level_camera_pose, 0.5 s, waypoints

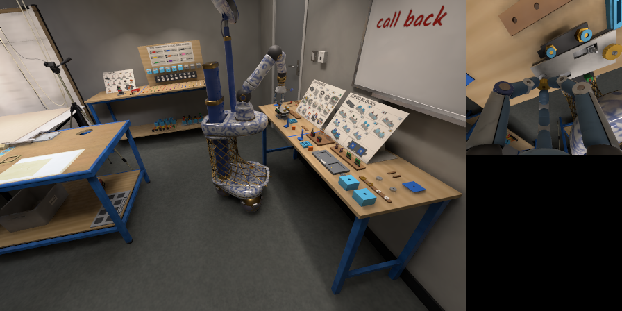R 357 564 1715, -5 100 1, -71 -3 -70, 16, tips 0 -17 146, 14 8 146, -13 7 145. Base. Camera 1392, -5 53 85, 100 9 0
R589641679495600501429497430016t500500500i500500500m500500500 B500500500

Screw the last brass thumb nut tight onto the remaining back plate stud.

R589643679496600501429497430001t500504498i495497498m507496496
